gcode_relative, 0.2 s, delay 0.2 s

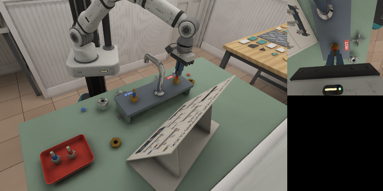R 466 505 957, 0 0 -100, -91 -42 0, 7. Camera 1096 201 1414, -72 15 -68, 16 99 5

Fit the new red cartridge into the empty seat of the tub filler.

G91 G1 X0.0 Y0.1 Z-1.3 A0.0 B0.0 C0.0 S0.0
